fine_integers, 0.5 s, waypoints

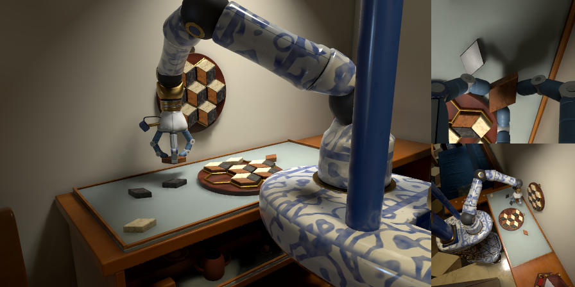R 548 153 66, 0 1 -100, 90 -43 0, 38, tips 0 -27 133, 23 14 132, -22 14 132. Base. Camera -343 622 374, 79 -55 -25, -58 -82 -3
54760,15285,6594,-26568,-16674,-51,3757,0,-2711,13261,2308,1405,13234,-2236,1369,13197,0,0,0

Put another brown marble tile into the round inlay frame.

49481,2463,6624,-29474,-10755,73,2316,0,-2253,13073,1980,1167,13015,-1938,1136,13000,4,-2,2
